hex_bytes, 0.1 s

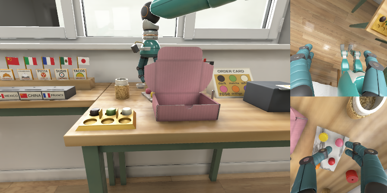R 18 99 542, -1 100 0, -69 0 73, 33, tips 0 -26 146, 12 24 147, -12 24 147. L -327 -74 135, 0 100 0, 92 0 39, 126, tips 0 75 145, 12 -74 147, -12 -74 147. Base. Head -23 18. Camera 169, 0 30 95, 100 0 0

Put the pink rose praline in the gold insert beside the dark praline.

7F880A88F800800800C7A8008358008007CB8018007D2801800800800800800800000800800800800800800800800800800800800800800
